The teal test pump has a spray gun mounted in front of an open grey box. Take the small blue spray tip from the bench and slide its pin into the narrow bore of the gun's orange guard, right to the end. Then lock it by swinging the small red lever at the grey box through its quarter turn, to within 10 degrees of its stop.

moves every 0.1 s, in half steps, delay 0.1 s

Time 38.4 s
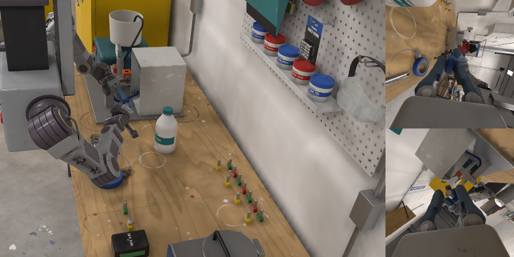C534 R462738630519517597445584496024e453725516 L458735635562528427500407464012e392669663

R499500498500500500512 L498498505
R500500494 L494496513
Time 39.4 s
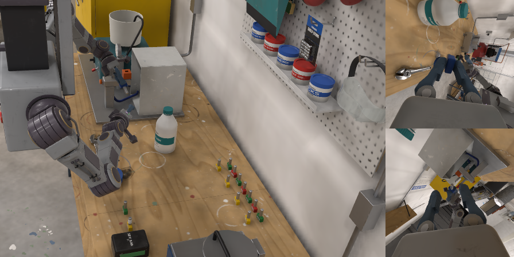C534 R462737620519517597445584496036e455727505 L453728663556558441514423438012e393654661

R500498464 L496464630557500531500
R499498466 L498464630556500534500
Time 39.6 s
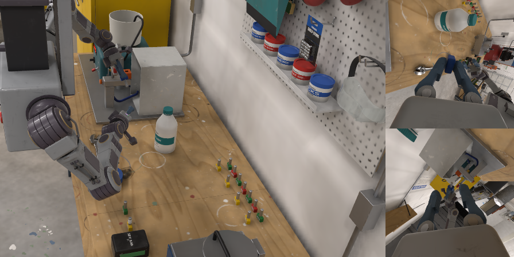C534 R462737617519517597445584496036e456728502 L452725674550571451520435427012e395650659

R499498466 L498466628556502534500
R499498466 L499468625556502534500
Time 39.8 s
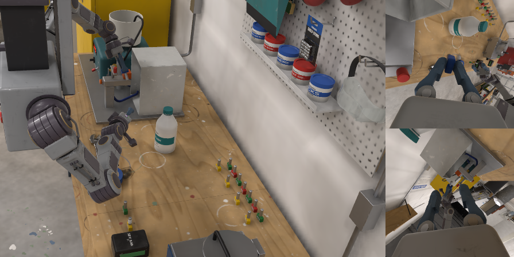C534 R462737614519517597445584496036e456728499 L452723684543582462525449418012e399647657

R500498464 L498476623557504535500
R500498464 L497486621555504536500
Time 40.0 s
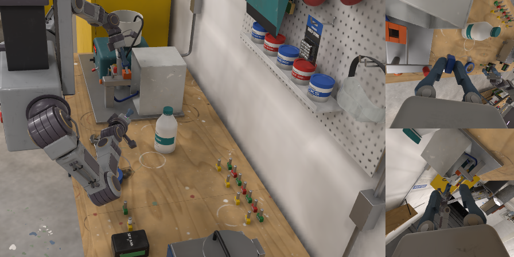C534 R462737611519517597445584496036e456728497 L451720694535590475528464411012e404646656

R501498461 L498504611553504537500
R501498461 L497528594548504534500
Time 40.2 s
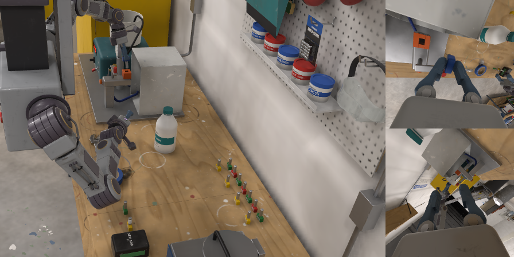C534 R462736608519517597445584495036e457728493 L451720704525596488530480407012e409648655

R501498466 L499544570539504527500
R499498473 L500548544
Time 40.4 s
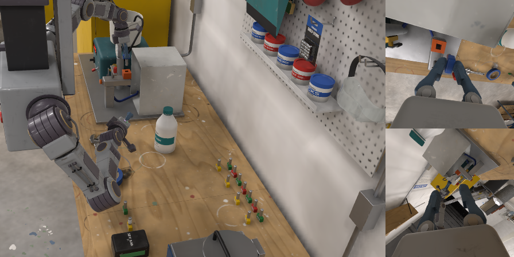C534 R462736605519517597445584496036e457728490 L450723710517599499530494405012e414652655

R499500484 L502540523
R499500492 L501526510
